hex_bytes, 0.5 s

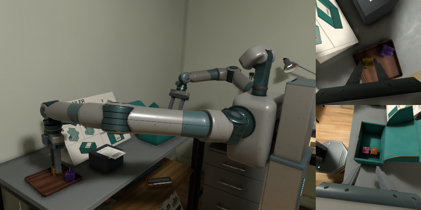R 122 476 1501, -27 90 -34, -79 0 61, 59. L -409 554 929, 0 100 0, 61 0 -79, 42. Camera 1369, 1 27 96, 100 -5 0

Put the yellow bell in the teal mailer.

8008008008008008008A78027FC7D77FE809800C29
